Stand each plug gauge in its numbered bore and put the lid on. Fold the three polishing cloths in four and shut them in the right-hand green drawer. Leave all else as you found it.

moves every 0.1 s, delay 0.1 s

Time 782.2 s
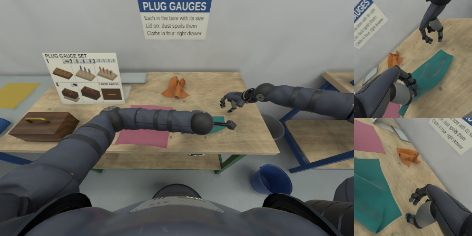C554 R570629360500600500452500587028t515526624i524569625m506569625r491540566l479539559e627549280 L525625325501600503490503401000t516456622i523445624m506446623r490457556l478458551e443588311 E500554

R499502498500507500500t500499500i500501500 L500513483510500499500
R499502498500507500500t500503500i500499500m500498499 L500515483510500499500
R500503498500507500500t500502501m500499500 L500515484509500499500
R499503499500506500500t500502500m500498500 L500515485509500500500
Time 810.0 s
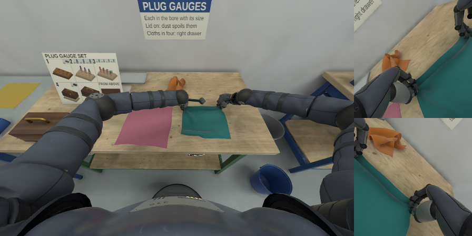C554 R570644374500600501484499599000t517546622i524557625m506555624r490543556l478542551e617560292 L512644372500600500485500401000t517455623i523443626m504451622r490457556l478458551e435576316 E500554

R500500500500500500500
hold
hold
hold
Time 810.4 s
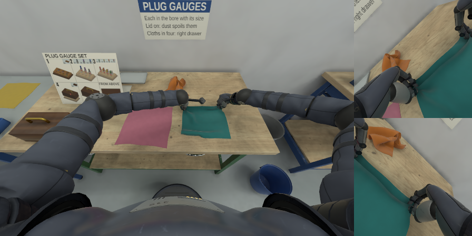C554 R570644374500600501485499599000t517546622i524557625m506555624r490543556l478542551e617560292 L512644372500600500486500401000t517455623i523443626m504451622r490457556l478458551e436576316 E500554

L499502500
R500501500t500513494i498490496m499493497r500499502l501499501 Lt500484493i499512495m501504498r500501502l500501501
Rt499500500i499497499m500499500r500499504l501499502 Lt499499499i500504498m502496501r500501504l500501503
R500502501t498488502i499503500m500506501r500497507l501498507 L500503501t498509502i501499500m502491503r500503507l501502507
R500501502t498486503i499505501m501508502r500498508 L500503502t497515502i500494500m501486503r500502508
R500501502t498486503 L500502502t496513502i500497499m501489502
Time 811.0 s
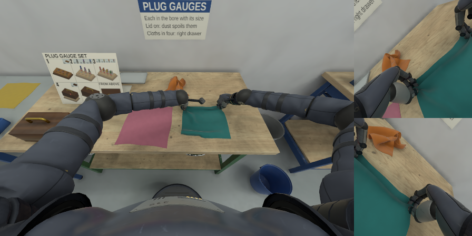C554 R570644374500600501485499599000t517543622i524558625m506556624r490542560l479540554e617560292 L511644373500600500486500401000t518456623i524442626m506448623r490458560l478460554e436576316 E500554

R500501503t499491501i500505500m500506500r500500502l500499502 L500502502t497516501i500492500m500490501r500500502l500500502
R499502503i500504500m500503500r500500501l500500501 L500502503i500495500m500497500r500500501l500500502
R499502503t500494500i501506500m500504500r500500501l500500501 L500502503t499515500i500493500m500494500
R500502503t500495500 L500502503i500496500m500495500
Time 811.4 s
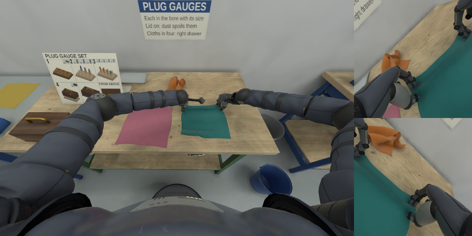C554 R570645376500600501485499599019t515530624i523563625m506564625r490540565l479539559e616561293 L512645374500600500486500401021t514471624i524436625m506436625r490460565l479461559e436576316 E500554

R501501503t501493500i500506500m500505500 L500502503t500513500i500493500m500491500
R501501503t501493500i500505500 L500502503t500511500i500492500m500491500
R500502503t500492500i500507500m500505500 L499502503t500511500i500491500m500490500
R500501503t500492500i500507500m500504500 L499502503t500510500i499489500m500490500
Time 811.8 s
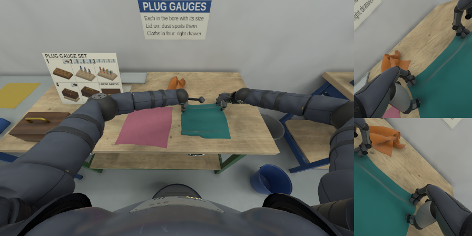C554 R570645377500600501484499599030t515524624i524569625m506568625r490540566l478539559e616561294 L512645375500600500486500401038t514482624i524430625m506428625r490460566l479461560e437576316 E500554

R500501502t500492500i500508500m500505500 L499502504t501508500i499491500m500491500
R500501503t500491500i500508500m500507500 L500502503t500509500i499490500m500491500
R500501503t500493500i500507500m500507500 L500502503t500506500i500493500
R500501504t500492499i500507499m500509500 L500502503t500507500i501492500m500493500
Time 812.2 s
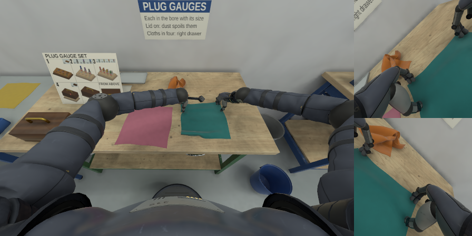C554 R570645378500600501484499599044t515516624i524577625m506573625r490540566l478539559e615561294 L511645377500600500486500401056t515489624i523419625m506418625r490460566l479461560e438576316 E500554

R500501503t500494500 L500502503t500502500i501497500m500497500
R500501503t500493500i500503500m499508500 L500501503t500497500i500501500m500501500l500500499
R500501503i500499501 L500501503i500503500
R500501503t499496500i500498501m500505501 L500501504t500496501
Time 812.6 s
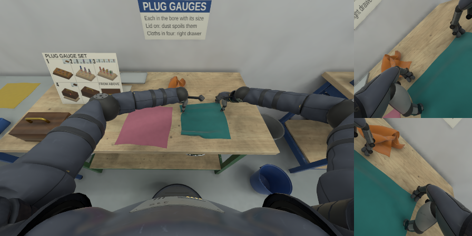C554 R570645379500600501485499599057t516510624i524584624m506581625r490540566l478539559e614561295 L512645378500600500486500401066t515494624i523413625m506413625r490460566l479461560e438576316 E500554

R500501503t500504500i500497500m500499500 L500501504t500498501
R501501503t500511500i500496500m500495500r500500498l501500498 L500502503l500500501
Rt500516500i500495500m500492500r500500497 L499502503
Rl501500497
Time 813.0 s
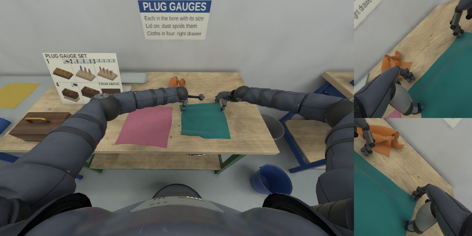C554 R570645380500600501484499599055t515511624i524581625m506583625r490540566l479539559e614561296 L512645379500600500486500401063t515493624i523416625m506415625r490460566l478461559e439576316 E500554

R499501501t500507500i500496500m500495500r500500497 L499502501t500496500
Ri500497500m500496500r500500497l500500498
Ri500497500l500500498
Rt501500500r500501498l500501498 Lt501496500
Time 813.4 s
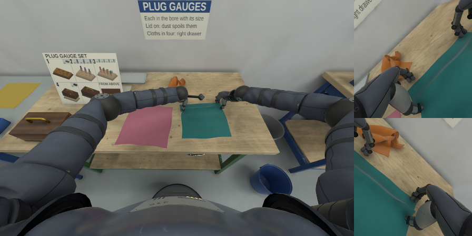C554 R570645380500600501484499599038t515522624i524576625m506576625r490540562l479539556e613561296 L512645379500600500486500401062t515492624i523416625m506415625r490460566l478461560e439576316 E500554

Rt500499500i500498500r500501499l500501500
Rr500501501l500500501 L500501501e500497501
R500498500r500500502l500499502 L500498501t501496500
R500493500r500500503l500499502 L500494500
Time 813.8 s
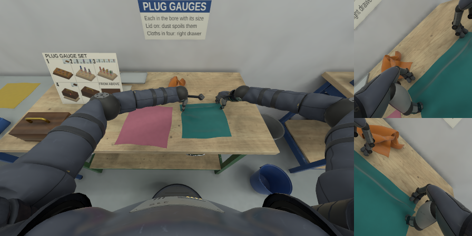C554 R570644380500600501484499599037t515522624i524573625m506574625r490541561l479540555e613561296 L511644379500600500486500401060t515491624i523416625m506415625r490460566l478461560e439576316 E500554

R500487500 L500488499t500498500
R500483498t500494500i500505500m500504500r500499503l501499503 L500484498t500502500
R500484494t500490500i500509500m500508500r500500502l500500502e506489495 L500484495
R500487489t500495500i500504500m500504500r500500502 L501486489t499503500i500499500
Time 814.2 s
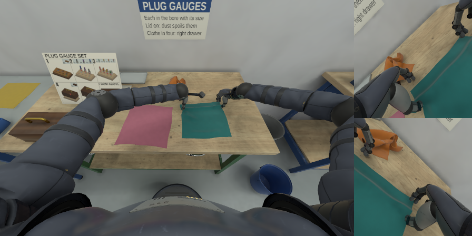C554 R570639379500600501485499599041t515519624i524575625m506576625r490540564l479539558e615559294 L512639379500600500486500401058t516489624i523416625m506415625r490460566l478461560e438573317 E500554

R500492482t500493500i500506500m500506500l500500501 L501492480
R500497474t500496500i500503500r500500501 L502497472t500502500m500499500
R500499466501500500500t500494500i500505500m500505500 L503499464e489500499
R501500463t500497500 L503499460t500502500i500499500e490500499
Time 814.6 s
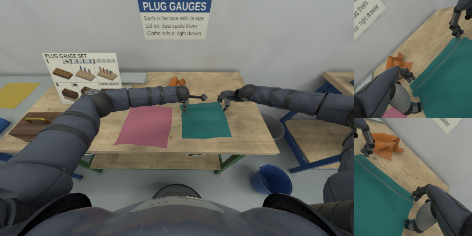C555 R570636371500600501485499599056t515511624i524582625m506583625r490540566l479539559e620557289 L512637369500600500486500401061t515491624i523415625m506415625r490460566l478461560e434572316 E500554

R500500466t500497500i500503500m500503500 L503500464501500500500e494501499
R500500474t500498500i500503500 L502501471
R500501483i500502500 L501501481
R500501490 L500500489
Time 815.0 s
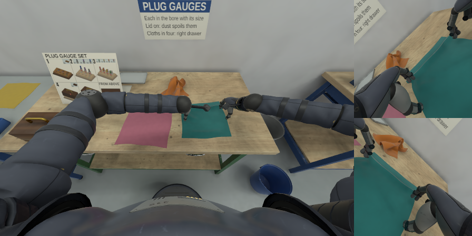C554 R570636358500600502485498599063t515508624i524586625m506586625r490540566l479539559e626557281 L513636355501600502486502401063t515493624i523414625m506414625r490460566l478461560e431573316 E500554

R499500495 L500500495
hold
hold
hold
R500503502 L500503502
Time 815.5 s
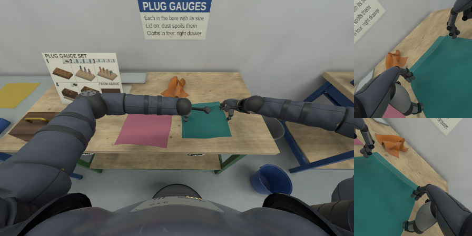C554 R570636356500600502485498599063t515508624i524586625m506586625r490540566l479539559e627557279 L513636353500600501486501401064t515493624i523414625m506414625r490460566l478461560e430573316 E500554

R500506504t500502500i500499500 L501506505500499500500t500499500i500502500
R499509506t500501500i500498500m500499500 L501509507m500501500
R499510508t500502500i500499500m501500500 L501510508500498500500m500500501
R499510507500499500500t500506500i500498500m500498500r500500499l500501499 L500510508t500494500i500503500m500502500l501500499
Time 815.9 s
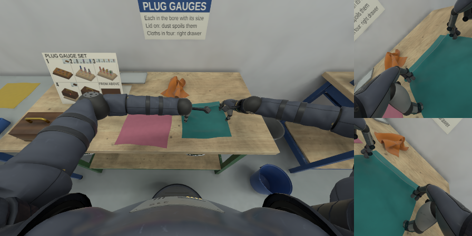C554 R570639358500600501484499599062t515509624i524585625m506586625r490540566l479539559e626558280 L514639355500600501487501401062t515492624i523416625m506414625r490460566l478461560e431574316 E500554

R500509505t500501500i500499500r499500500l500501500 L500509506500499500500t500499500i500501500m500500501l501500500
R500509502r500500501 L500509503t500499500m500502500
R500508501r500500501e498501503 L500508501m500501500
R500506500e498500503 L500507500500500500500
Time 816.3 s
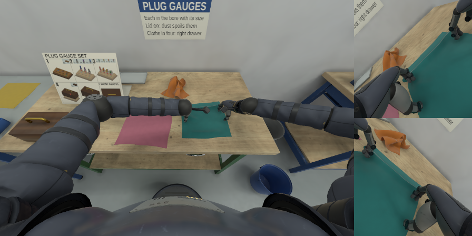C554 R569643360500600501484499599059t515510624i524584625m506584625r490540566l478540559e624560282 L514643358500600501488501401059t515490624i523417625m506415625r490460566l479461560e433576315 E500554

R500505500 L500505500
Rl501499500 L500503500
hold
hold
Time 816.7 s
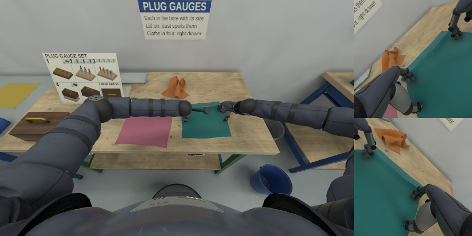C554 R570644360500600502484498599059t514510624i524584625m506584625r490540566l479539560e624560284 L514644358500600501488501401058t515490624i523417625m506416625r490460566l479461560e434578315 E500554

Rt501501500 Lt500499500i500501500
Rt501506500i500497500m500498500r500500499 Lt500495500i500503500m500502500l500500499
Rt501510500i500495500m500496500r500500497l500500498 Lt501490500i500505501m500504500r500500497l500500497
Rt501512500i500495500m500495500l501500497 Li500505500
Rt501513499i500494500m500494499r500500497 Lt501489499i500505500m500505499
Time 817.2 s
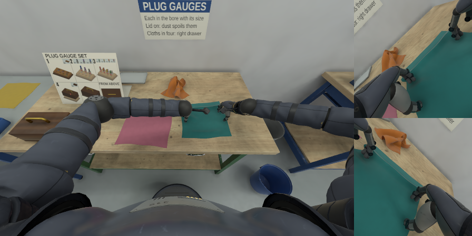C554 R570644360500600501484499599052t515514624i524581625m506582625r490540565l479539558e624560284 L514644358500600501488501401052t515486624i523420625m506418625r490460564l479461558e434578315 E500554

Rt501510499i500495500m500494499r500500497l501501497 Lt501490499i500505499m500506499r500500497l501500498
Ri500495499r500500497 Lt500493500i500504500l501499498
R500502501t500502500m500497500r500500497l500500498 Lt500497500i500503500r500500497l501500498
Ri500498500r500500497l500500498 Li500502500l500500498
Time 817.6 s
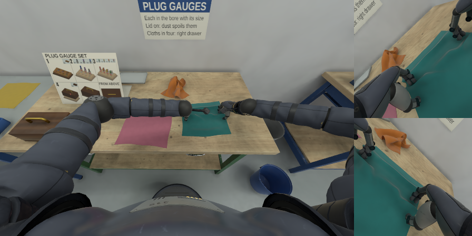C554 R569645360500600501484499599036t515524623i524575625m506575624r490540561l479540555e624560284 L514644358500600501488501401037t515477624i523426625m506424624r491460561l479460555e434578315 E500554

Rt500499501m500499501r500500499 Lt500501500m500501501
Rt500497501i500501501m500500501r500500502l500500501 Lt500502500i500499500m500500501r499500502l500500501
Rt500499501r500500506l500500506 Lt500500501i500500501m500499501r499500506l500501505
Rt500503500i500498500m500498500r500501504l500500504 Lt500495500i500502500m500501500r499499504l500500504
Rt501508499i500495499m500496499r499501500l500501500 Lt501490498i500505499m500504499r500499500l500499500
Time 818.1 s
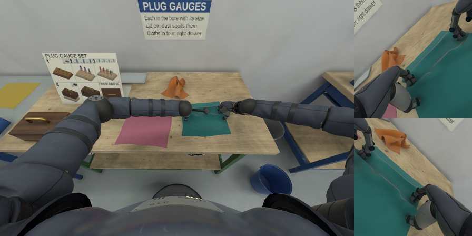C554 R569644360500600502484498599036t515524624i524575625m506574625r491540562l479539556e624560284 L514644358500600501488501401037t515478624i523426625m506425625r490460562l479461556e434578315 E500554

Rt501510498i499494499m500495499r500500497 Lt501485497i500508499m500507499r500500497l501500497
Rt501515496i499492498m500493498r500500497 Lt501484496i499509498m500508498r500500497l501500498
Rt501511497i499494499m500494499r500500497l501501498 Li499507499m500506499r500500497l501500498
Rt500506499r500500497l501501498 Lt499512503i500497501m500499501r500500502l500500502
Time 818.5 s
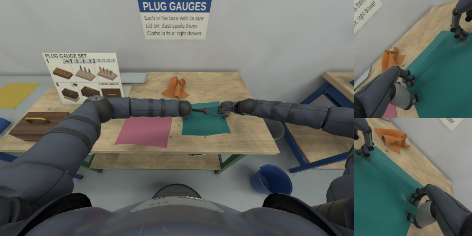C554 R569645360500600501484499599021t516533622i523569624m506569624r490540562l479540556e624560284 L514645358500600501488501401017t516464622i523433624m506431624r490460561l479461556e433578315 E500554

Rt499487504i501504502m500503502r500500502l500499502 Li501494502r500501503
Rt499487504i501503502m500502502r500500506l500498505 Lt499512503i501496502m500499502r500500505l500501504
Rr500500504l500499503 Lt500505501i501498501r500500502l500500502
R501502500500500500500t499494501r500500502l500500502 Lt500503501r500500502l500500502
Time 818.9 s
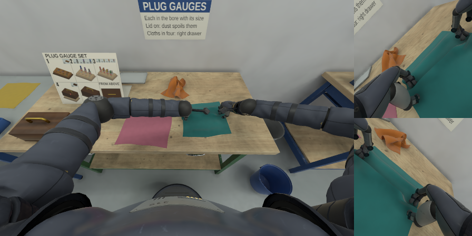C554 R569645360500600502484498599021t515531623i523568625m506568625r490540563l479540557e624560284 L514645358500600501488501401026t515472624i523432625m506431625r490461564l479461558e433578315 E500554

Rt500498501i500498500m500498500r500500502l500500501 Lt500500501i500502500m500503500r500499501
Rt500503500r500500501 Lt500496499m500502499
Rt500508499i500496499m500497499r500501498l500500498 Lt501490498i499505499m500504499r500499498l500500498
Rt500508498i500496499m500497499r500500497l501500497 Lt501486496i499507498m500505498r500500497l501500497
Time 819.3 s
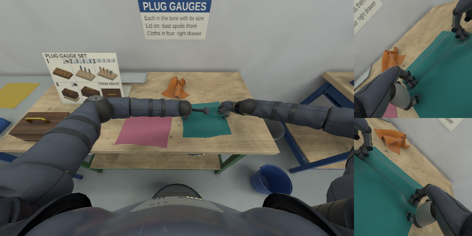C554 R569644360500600502484498599022t515530624i523567626m506566625r490540566l479539559e624560283 L514644358500600501488501401023t515472624i524434625m506434625r490460566l479461560e434578315 E500554

Rt500505499r500500497 Lt501491498i499505499
R500502501t500501500i500499500m500499500r500500497l501501498 L500502500t500497499r500500497l501499497
Rt500498501m500501501l500501498 Lt499511503i501495502m500497502r500500502l500500502
Rt500497501i500501501r499501498 Lr500500502l500500502
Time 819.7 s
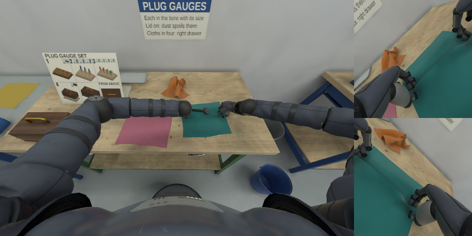C554 R569645360500600502484498599012t515536623i524563625m506563624r491540562l479539556e624560283 L514645358500600501488501401007t516461621i523439624m506438623r490460563l479461556e433578315 E500554

Rr499501500l500500501 Li502494502r500499503
Rr500500501 Li501494501r500500502l500500502
Rr500500502l500499502 Lt500503501i501495501
Rr500499502 Lt500503501m500498501
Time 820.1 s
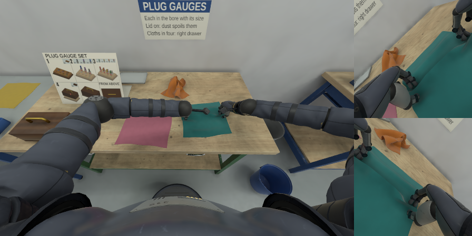C554 R570645360500600502484498599014t515535623i523563625m506564625r490541561l479540556e624560284 L514644358500600501488501401019t515470624i524436625m506436625r490459565l479461559e433578315 E500554

Rr500500502l500499502 Lt500503501
Lm500499500
Rt500498501r500500501 Lt500504500
Rr500500501
R500502499 L500503498t500504501
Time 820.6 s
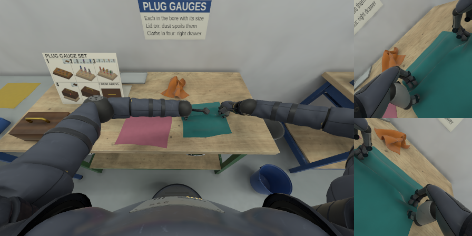C554 R570645360500600502484498599014t515535624i523563625m506564625r490541564l478539558e624560284 L514644358500600501488501401022t515471624i524434626m506434625r490460566l479461560e433578315 E500554

Rr500500501 L500503495t500501500i500501500
R500502498t500497500l501500501 L500503494t501495499i499504499m500502499r500500499l500500499
Rt500497501i500499500m500498500r500500502 L500503493t501490497i499508498m500505498r500500497l500500497
R501503498t500496501i500498500m500497500l500500501 L500503493t502484495i499510497m500508497
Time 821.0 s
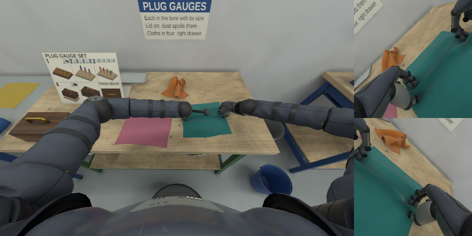C554 R569644359500600502484498599015t515534624i523564625m506565625r490540565l479539559e624560283 L514644356500600501488501401020t515470624i524435626m506435625r490460566l479461559e433578315 E500554

R501503497t500500501i500496500m500496500 L499502494t502479492i499511496m500510496r500500497l501500497
Rt500502499i500497499m500498499 L500502496t502480492i498510496m499509496r500500497l501499498
Rt501511497i499494498m500495498r500500497l500501498 L500501498i499508497m499507497l501499498
Rt502516494i499491497m500493497l501500497 Lr500500497l500499498
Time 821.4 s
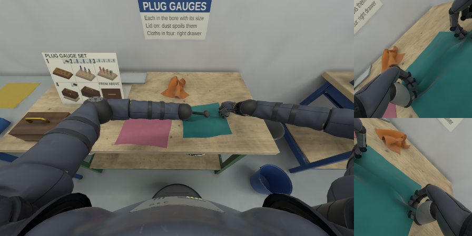C554 R570644359500600502484498599009t515536623i523560625m506561625r490540566l478539559e625560283 L514645354500600501488501401000t516456620i523443623m506443622r490460562l479460556e433579315 E500554

Rt501513496i499494498m500494498l501501497 L500500499t502487495i499509498m500507498r500500497l500500498
R500501500t500507498m500497499r500500497l501501498 Lt501488496l500500498
Rt501509497i499496499m500496499r500500497l501501498 L500501500t501486495m500508498r500499497l500499498
Rt501513495i499493498m500494498l500500498 Lt502485494i498511497m500509497l500499498
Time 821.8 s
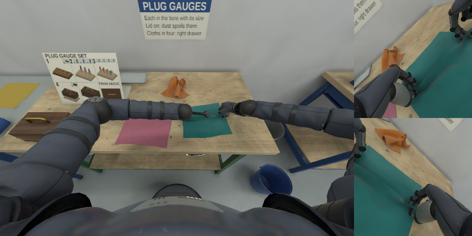C554 R570645359500600502484498599000t516542622i523557624m506558624r490541562l479540556e625560282 L514645353500600501488501401000t516456621i523443624m506443623r491460559l479460553e432578315 E500554

Rt502516493i499491497m500492497r500500497l500500498 Lt502484493i498512496m500510496
Rt502521490i498488496m499490495l500500498 Lt502482491i498513495m500511495r499499499l500499499
Rm499489495r500501497l500501498 Lt502480491i498513495m499511495
Rt502522490l500501498 Lr499499499
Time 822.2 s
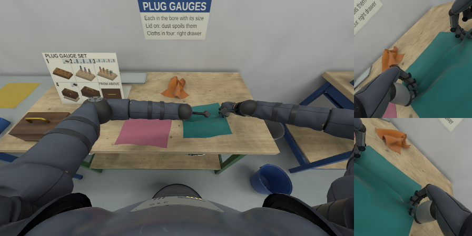C554 R570645359500600502484498599000t516542622i523557624m506558624r490540559l479540553e625560283 L514645354500600501488501401000t516457621i523443625m507444624r490459557l478458551e432578315 E500554

Ri498488495r500501498 Li498513495r500498499
Rt503523489i498487495m499489495l500501499 Li498514495
Rm499488494r499501499l500501499 Lt502479490m500511494
Rr499501499
Li497514494m499512494
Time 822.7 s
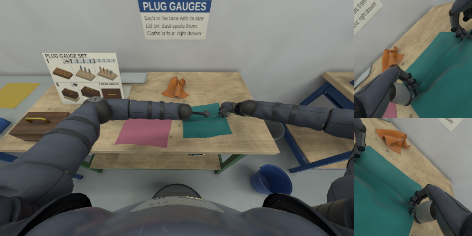C554 R570645359500600502484498599000t516542622i523557625m505557624r490542557l478542551e625560283 L514645354500600501488501401000t516457622i524444625m506445624r490457556l478458551e433578315 E500554

Rr500501499
hold
hold
R500499500 L500499500e501495502
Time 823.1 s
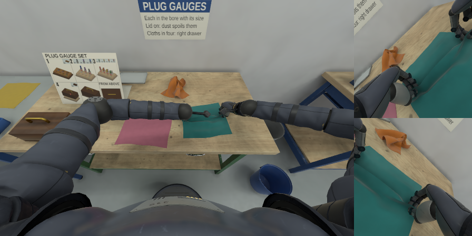C554 R569645359500600502484498599000t516542622i523557625m505557624r490543556l478542551e625560283 L514645354500600501488501401000t516457622i523444625m504445624r490457556l478458551e432578315 E500554

R500495500 L500495501
R500487500 L500488502
R500480500 L499481502
R500477499 L499477502
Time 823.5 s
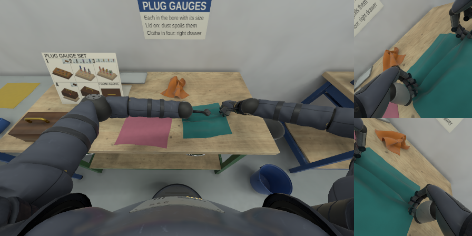C555 R569641358500600502484498599000t516542622i523557625m505557624r490543556l478542551e625559281 L514641354500600501488501401000t516457622i523444625m504445624r490457556l478458551e432576315 E500554

R500477499 L499477502
R500478501 L499477504
R500478504 L499478506
R500478505e500488500 L500478508e498486503
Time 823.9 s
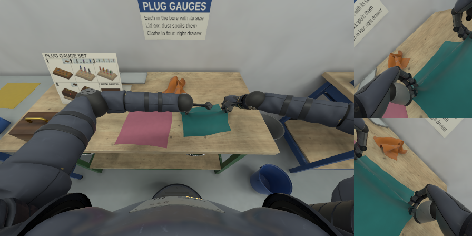C554 R570632359500600502484498599000t516542622i523557625m505557624r490543556l478542551e627555280 L513631355500600501488501401000t516457622i523444625m504445624r490457556l478458551e431572316 E500554

R500478506 L499479509499501500500e498485503
R500479507499499500500 L499479510499502500500e499485503
R500480508 L499480511500502500500
R500480510 L500480512500502500500
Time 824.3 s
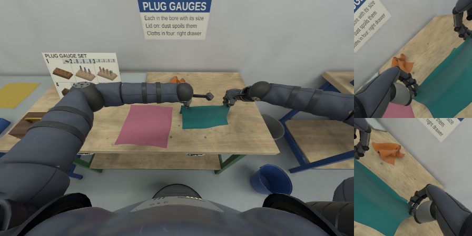C554 R570622361500600501483499599000t516542622i523557625m505557624r490543556l478542551e627551280 L513622359500600500487500401000t516457622i523444625m504445624r490457556l478458551e430566318 E500554

R500481510500499500500 L499481512500502500500
R500481510 L499481512500502500500
R500483508 L499483511500502500500
R500487506499500500500 L499487509
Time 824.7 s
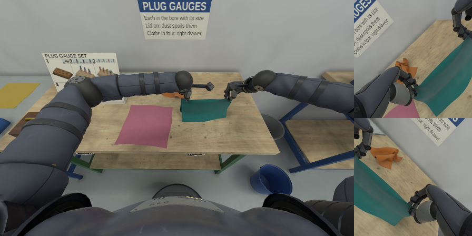C554 R570614365500600501482499598000t516542622i523557625m505557624r490543556l478542551e626548281 L513614364500600500484500401000t516457622i523444625m504445624r490457556l478458551e430562318 E500554

R501492504 L500492505500501500500
R501496502 L500496502
hold
L499500500
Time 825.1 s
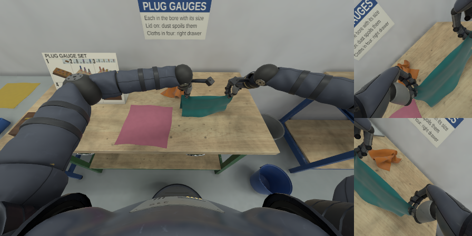C554 R570611367500600500482500598000t516542622i523557625m505557624r490543556l478542551e625547282 L513611366500600500483500402000t516457622i523444625m504445624r490457556l478458551e430560319 E500554

hold
hold
hold
hold
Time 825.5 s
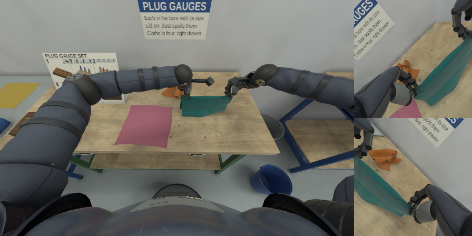C554 R570611367500600500482500598000t516542622i523557625m505557624r490543556l478542551e625547282 L513611366500600500483500402000t516457622i523444625m504445624r490457556l478458551e430560319 E500554

hold
hold
R500500500
hold
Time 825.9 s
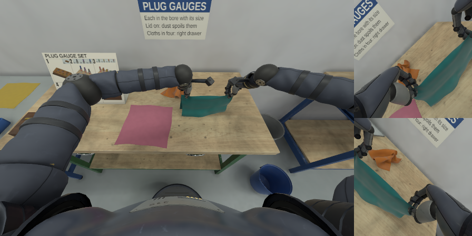C554 R570611367500600500482500598000t516542622i523557625m505557624r490543556l478542551e625547282 L513611366500600500483500402000t516457622i523444625m504445624r490457556l478458551e430560319 E500554

hold
hold
hold
hold
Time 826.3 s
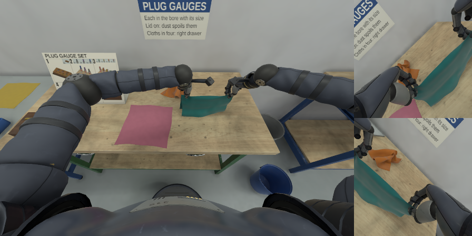C554 R570611367500600500482500598000t516542622i523557625m505557624r490543556l478542551e625547282 L513611366500600500483500402000t516457622i523444625m504445624r490457556l478458551e430560319 E500554

hold
hold
hold
hold
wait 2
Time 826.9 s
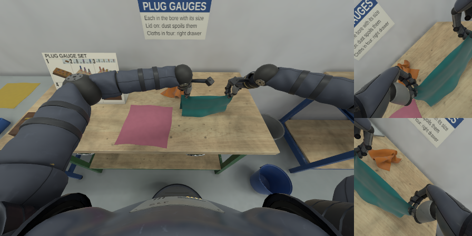C554 R570611367500600500482500598000t516542622i523557625m505557624r490543556l478542551e625547282 L513611366500600500483500402000t516457622i523444625m504445624r490457556l478458551e430560319 E500554

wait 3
R500502503 L500500503
R501504507 L500501506
R501506511 L501503510
R502509513 L501504512
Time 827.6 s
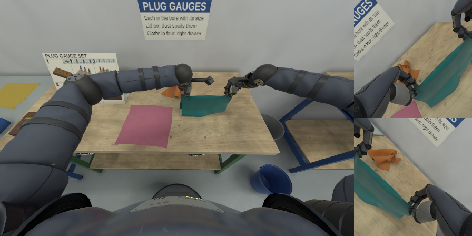C554 R570612369500600500482500598000t516542622i523557625m505556624r490543556l478542551e625547283 L513612368500600500483500402000t516457622i523444625m504446624r490457556l478458551e431560319 E500554

R502512508 L501506507
R502514501 L501508500
R501512492e502502497 L500508492e499500500
R501509486e505500493 L500506486e495501499
